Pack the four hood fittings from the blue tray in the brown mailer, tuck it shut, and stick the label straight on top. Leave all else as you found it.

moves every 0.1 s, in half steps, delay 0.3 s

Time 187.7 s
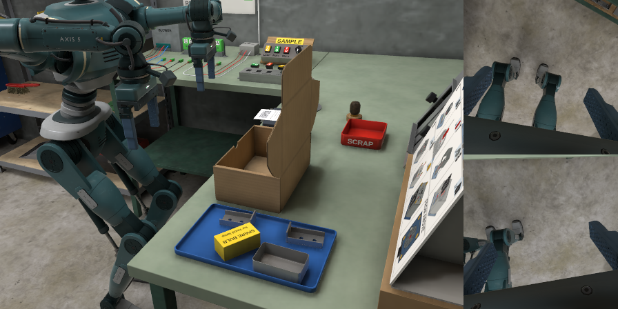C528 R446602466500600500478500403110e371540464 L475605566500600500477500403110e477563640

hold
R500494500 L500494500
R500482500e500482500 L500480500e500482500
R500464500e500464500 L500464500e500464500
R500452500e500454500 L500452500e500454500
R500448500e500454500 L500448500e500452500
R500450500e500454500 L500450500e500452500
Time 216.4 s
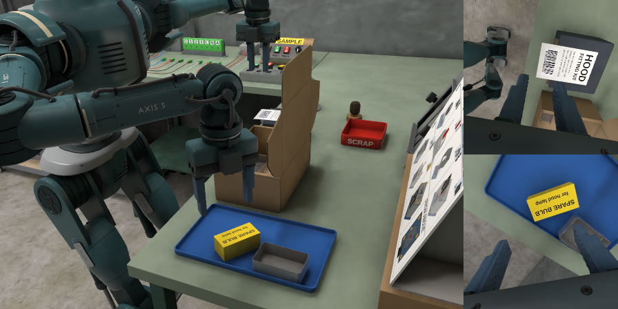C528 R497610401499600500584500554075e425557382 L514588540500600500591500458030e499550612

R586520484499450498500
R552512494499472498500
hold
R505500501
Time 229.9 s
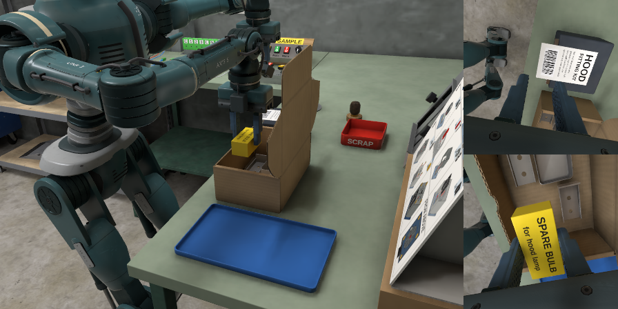C528 R503608467500600500591500458039e458556407 L514588540500600500591500458030e499550612

R500572500
R498572501
R500568500e496530505
R500550500e498518504
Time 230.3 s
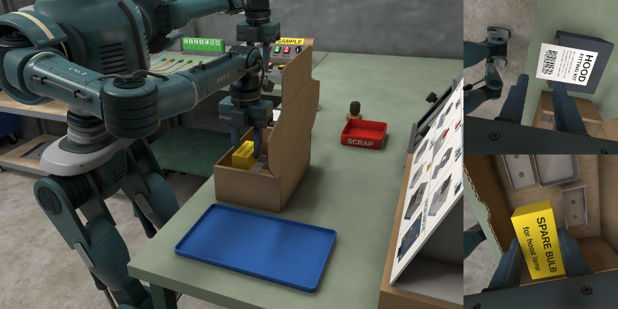C528 R503620466499600500591501458039e457564407 L514588540500600500591500458030e499550612

R500530500499502498508
R500516500
R500506500500500500500
hold
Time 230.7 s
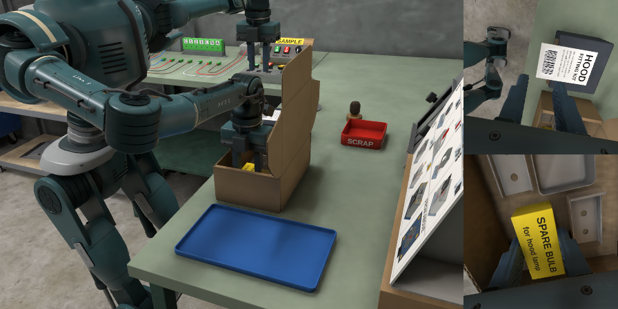C528 R503633467500600500591500458039e456569408 L514588540500600500591500458030e499550612

hold
hold
R500464500
R500428500
R500414500
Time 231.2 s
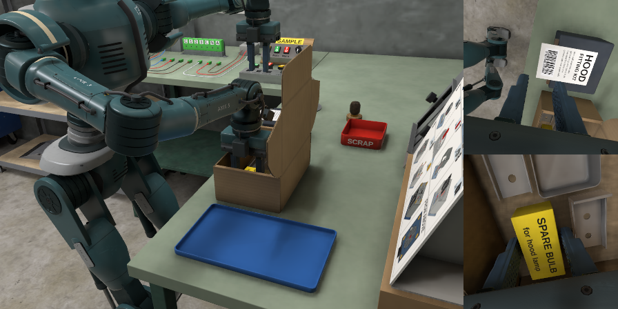C528 R503634467500600500590500457047e456569409 L514588540500600500591500458030e499550612

R499416498
R499416498
R497418495e501452495
R488422484
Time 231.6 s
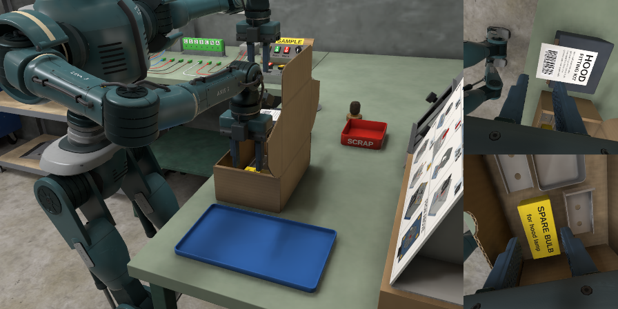C528 R503620467500600500590500457047e457562407 L514588540500600500591500458030e499550612

R480430475
R486458480
R494486494
hold
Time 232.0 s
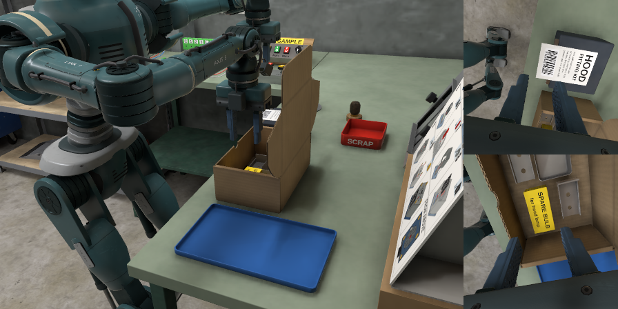C528 R501602464500600500590500457047e455553404 L514588540500600500591500458030e499550612

hold
hold
B496504500
B489511500
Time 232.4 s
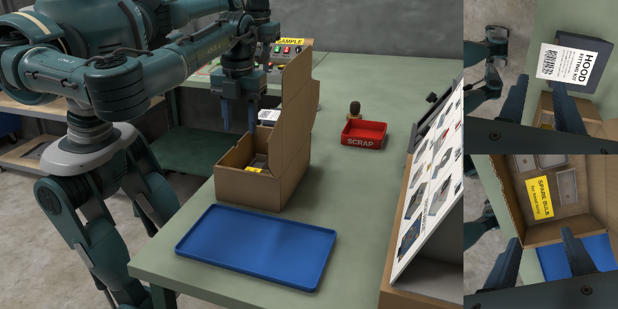C528 R500599463500600500590500457047e455552403 L514588540500600500591500458030e499550612

B481519500
B475525500
B471530500
B469532500
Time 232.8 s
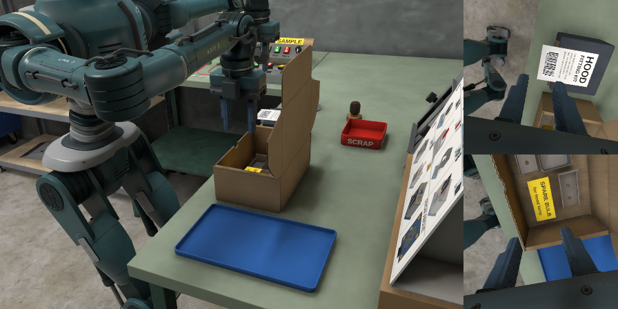C528 R498599466500600500590500457047e452552409 L513588544500600500591500458030e497550618

B470532500
B472530501
B476525501
B481519500
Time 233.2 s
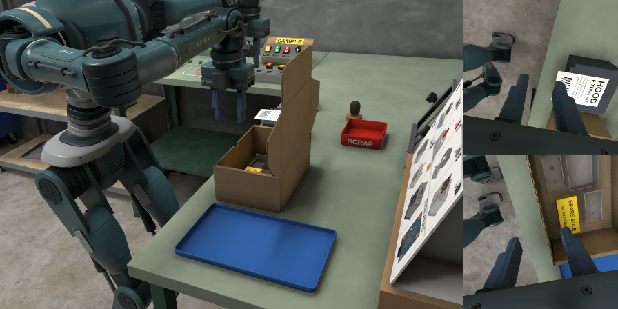C528 R492599484500600500590500457047e446552426 L507588561500600500591500458030e491550635

B488512500
hold
hold
hold
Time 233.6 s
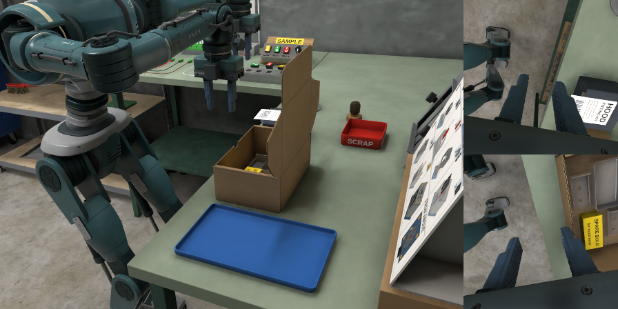C528 R488599497500600499591500457047e443552438 L502588575500600500591500458030e487550647

hold
hold
hold
hold
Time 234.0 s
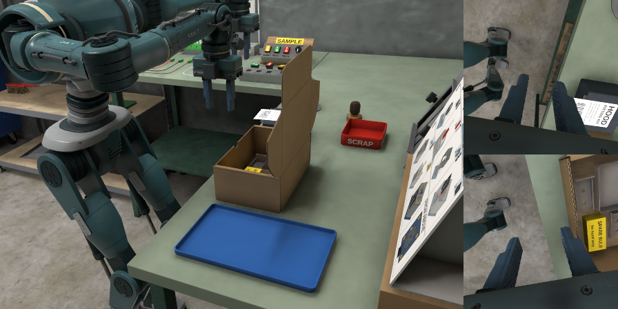C528 R488599497500600500591500458047e443552438 L502588575500600500591500458030e487550647

R503484451500500500483 L523490453497500502500
R508468404 L548480408493500504500
R512462381 L557476384493500504500
R512462383 L556478387492500502500
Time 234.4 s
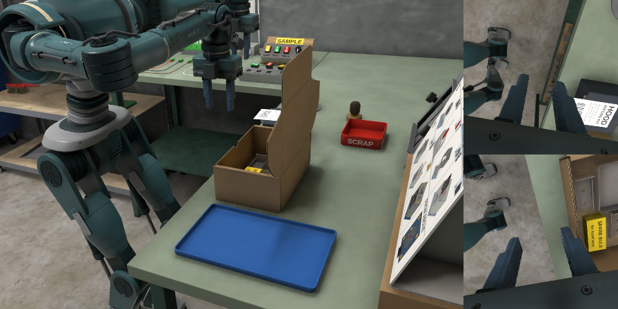C528 R488599497500600500591500458047e441551436 L503588575500600500591500458030e489550644

R509460387 L556476392491500501500
R509462387 L558476391489500502500e540486399
R510464384500500500500 L557476389490500503500e532482397
R511464386 L558478391492500502500e523484395
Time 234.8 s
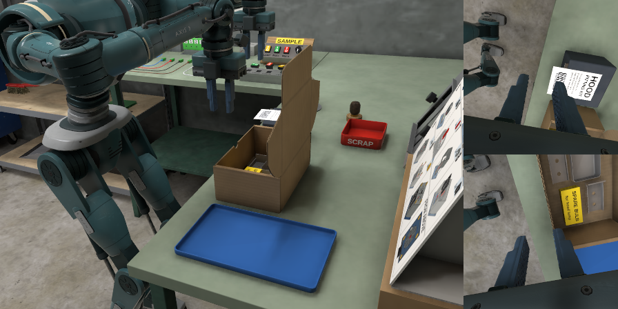C528 R490590472500600500591500458030e430549426 L515583551496600494591501458030e503548622

R519464388 L562480393491500501500e515482393
R529468394500500500500 L565484398491500501500
R548482417 L567492413
R566496446e550482537 L567500429497500499500
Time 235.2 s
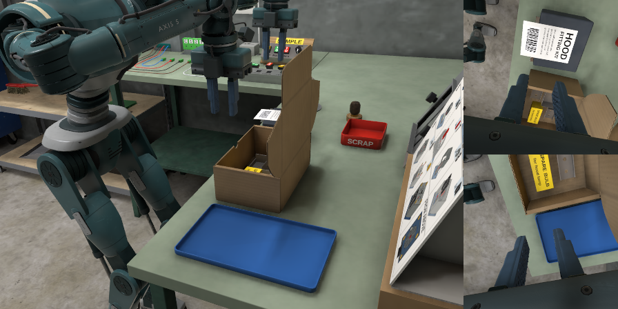C528 R493582447500600500591500458030e424545423 L527578527493599488591501458030e508545599

R574504472 L567506444
R573508486 L563510453
R557510494 L548508467
R529506499 L524504486
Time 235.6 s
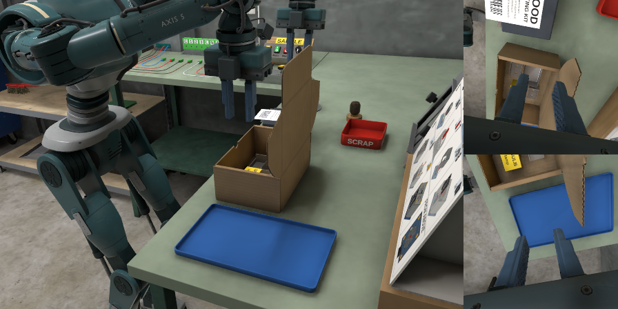C528 R504579431500600501591501457030e433542430 L541577509492598485591501458030e507542577

hold
hold
hold
R502524499 L499522494
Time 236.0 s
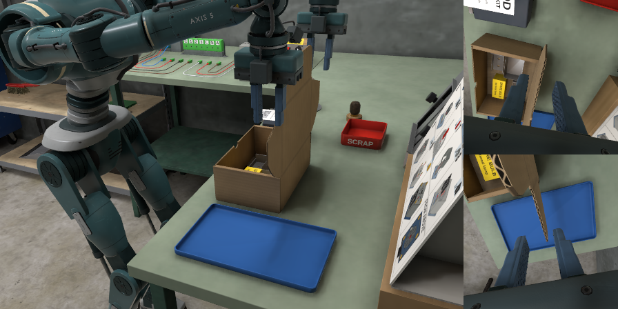C528 R514581429500600500591500458030e441541437 L548578504492598484591501458030e504541567

R503546498 L496544489
R502550499 L496550489
R502538499500498500470 L498538492500500500470
R500522500 L498522497
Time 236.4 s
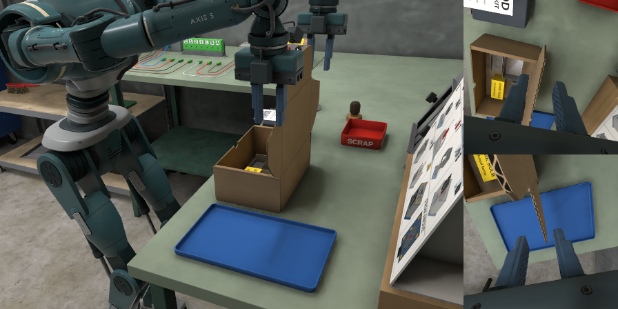C528 R514584429500600500591500458030e440544436 L548581503493598484591500458030e504543567

R500508500500500500500
hold
hold
hold
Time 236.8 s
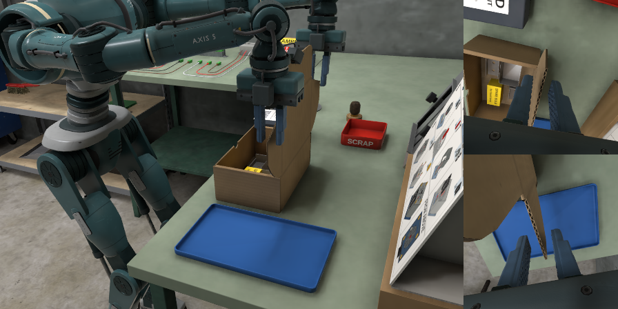C528 R514591429500600500591500458017e440547435 L547588501493599484591500458011e505546568

R498500501500502500500 L500500500500496500500
R491500505500516500500 L495500503500482500500
R485500509500536500500 L486500504500464500500
R478500518500556500500e475500478 L475500505500444500500
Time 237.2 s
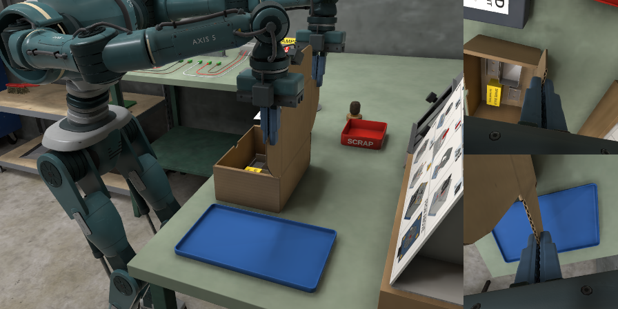C528 R514591429500600500591500458002e440547435 L547588501493599484591500458002e505546568

R475500524500572500500e474496476 L468500505500428500500
R475500532502580499500 L463500501497420499500
R477502535501584497500 L462502495496418498500
R479502538499582494500 L461502489495418496500
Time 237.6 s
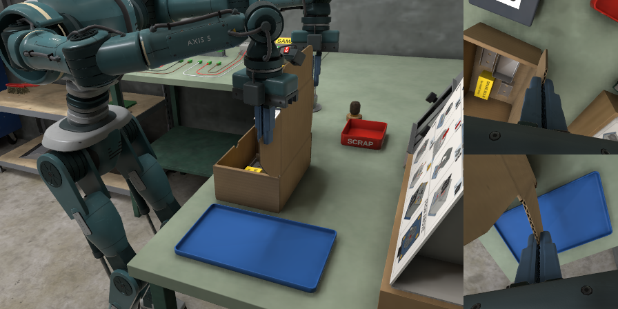C528 R510591432500600500573499432002e435547431 L544588502499599483599500489002e507547577

R483504541499580491500 L461504486494418494500
R486506543500578488500 L461506486490422492500
R488510542500576481500e479504485 L461508486487426489500
R488514538500566477500e475506482 L464512487482436485500
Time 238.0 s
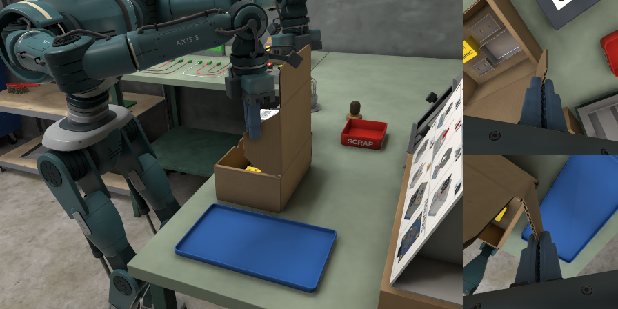C528 R505591439504600498521497402002e430549426 L536589501512598483588497548002e508546582

R487516533498554473500 L466514490480446482500
R486520527496540470500 L469518495479460477500
R485526521495528468500 L471524501480472475500
R482528513490516468500 L474526507482486471500
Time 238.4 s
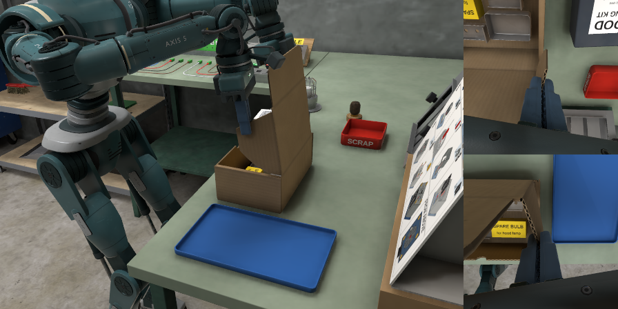C528 R502593448517598492470498405002e424551422 L528591498531594483553498585002e508547583

R479530508488506468500 L477528509484494470500
R478534506485502467500 L478532511485498467500
R481538507484502465500 L479536512484498465500
R484536505485502467500 L483534510485498467500
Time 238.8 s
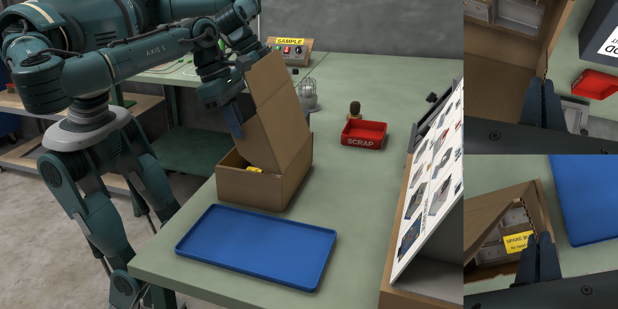C528 R499599453538591482454502411002e416556418 L521596499552582477538502592002e509550586

R488532503487500471500 L488530507487498471500
R491526501488500477500 L491524505490500476500
R493520500490498483500 L493518504493502481514
R496512500 L498510504
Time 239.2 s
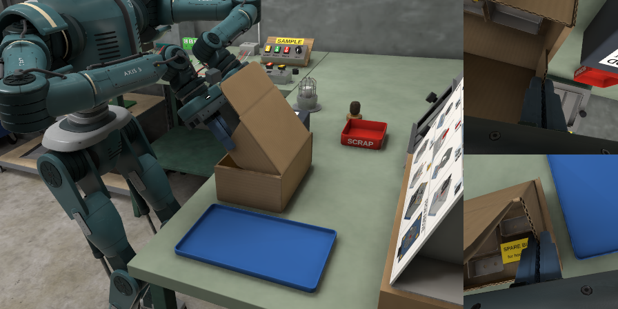C528 R495606454560576473455503411002e409563416 L517603501571563468539503592002e509557586

hold
L500500500
R500500500499500498500 L496498500
L476486510
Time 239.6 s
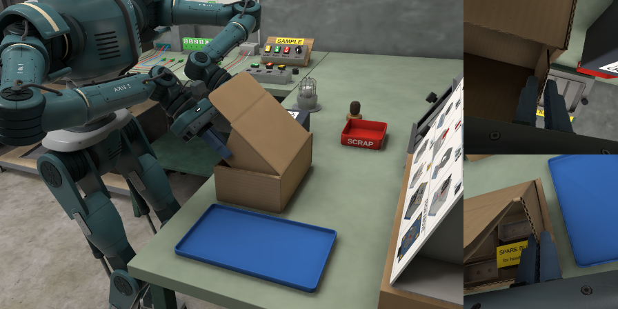C528 R494610454567567469456503410002e407566416 L516607502577553465540503592016e508560585

L461476524497502507518
L475484543484508535500
L497498553470512567500e493490658
L508498544461516582500e474486674
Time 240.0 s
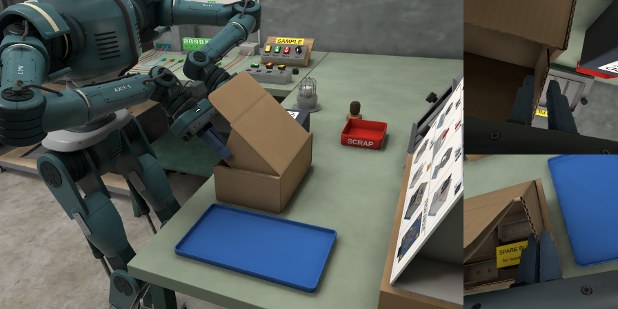C528 R494610454567567469456502410002e407566416 L513605503577554464540503592017e509559587

L503486524460518585500
L501476509461516579500
L499470498463514571500e472514566
Re500494500 L499468494466514567500e479548538
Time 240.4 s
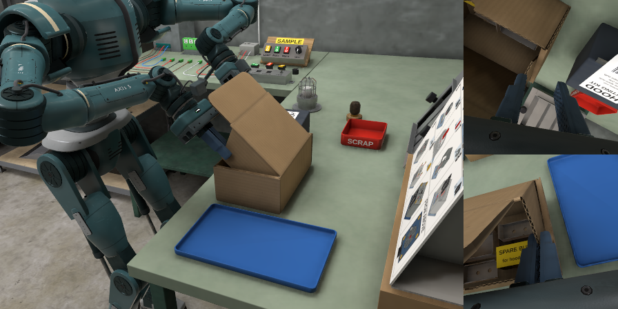C528 R494610454567567469456502410002e407566416 L511603513541572445537542583034e504557619

L496468493467514569500e480578517
L494468494467514569500e483584499
L492466491464516575500e486580485
L493460488459518583500
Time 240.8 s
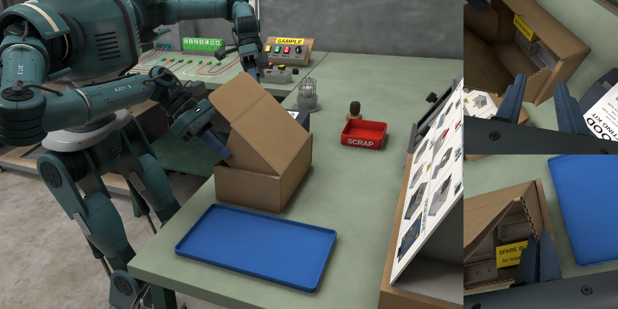C528 R494610454567567469456502410002e407565416 L511597512496565424513576564034e499565628

L492454486456518587500
L492452484457518584500
L490462480469514565500
L485476474481510542500
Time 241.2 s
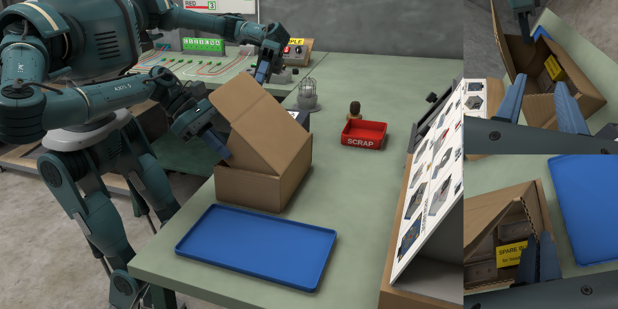C528 R494610454567567469456502410002e407565416 L510589511458527413471586541034e496582623

L477484465491504520500
L473490458497502507466
L479496468500500500500
hold
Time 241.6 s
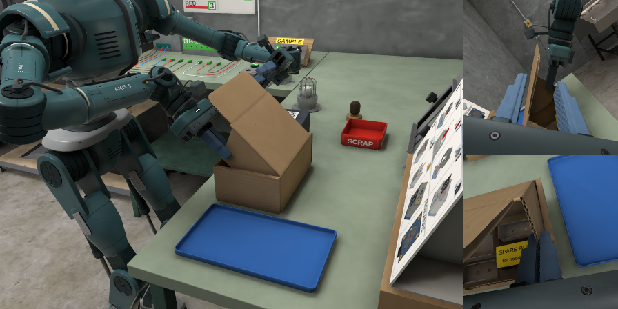C528 R494610454567567469456502410002e407565416 L508582506447489416440574528034e495591614

hold
hold
hold
hold
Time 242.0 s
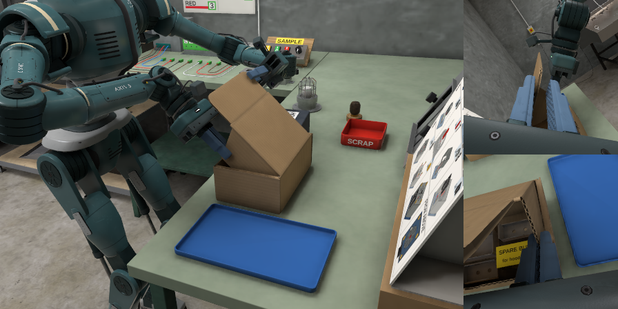C528 R494610454567567469456502410002e407565416 L504581501447488416439574528007e496592612

hold
hold
hold
R501498497
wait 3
R499498498502502499514
hold
